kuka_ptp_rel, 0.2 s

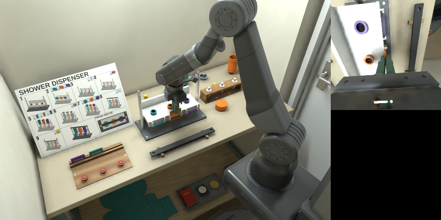R joints -23 38 96 0 47 -61, 502 115 105, 0 0 -100, -99 12 0, 3. Torso joints 511. Base. Camera -230 614 907, 63 -39 -67, -54 -84 -3

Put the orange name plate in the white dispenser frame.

PTP_REL {A1 0.00, A2 0.12, A3 0.04, A4 0.00, A5 -0.16, A6 0.01}
GRIP(0.0)
